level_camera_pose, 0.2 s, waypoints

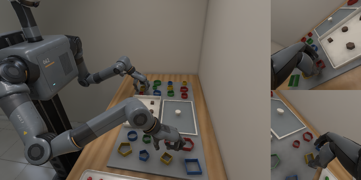R 82 518 397, 0 100 1, 100 0 3, 60, tips 17 9 124, 27 84 125, 6 85 125, -13 40 67. L -7 549 886, 0 100 0, -99 0 15, 38, tips 17 -19 123, 26 -74 125, 6 -74 124, -13 -40 67. Base. Camera 606, -5 53 85, 100 9 0
R521630349500600501600500503060t500500500i500500500m500500500r500500500 L498637472500600500401500515038t500500500i500500500m500500500r500500500 B500500500

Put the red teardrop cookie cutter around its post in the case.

R520630349500600501600500503060t499500500r500500499 L498640472500600500401500515030t500497500i499505500m500505500
